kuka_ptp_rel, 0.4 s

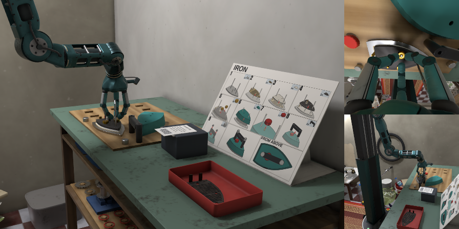R joints -22 7 82 35 -68 116, 407 192 64, 0 -1 -100, -21 -98 1, 17, tips 0 -15 153, 15 9 152, -15 9 152. Torso joints 833. Base. Camera 238 -1181 440, 26 93 -26, 96 -27 1

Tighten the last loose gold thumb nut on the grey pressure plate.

PTP_REL {A1 1.13, A2 8.20, A3 -13.44, A4 2.67, A5 -18.91, A6 -31.85}
GRIP(10.6)
SET_thumb({thumb_x 0.0, thumb_y 0.5, thumb_z 0.0})
SET_index({index_x -2.2, index_y -1.4, index_z 0.1})
SET_middle({middle_x 2.2, middle_y -1.4, middle_z 0.1})
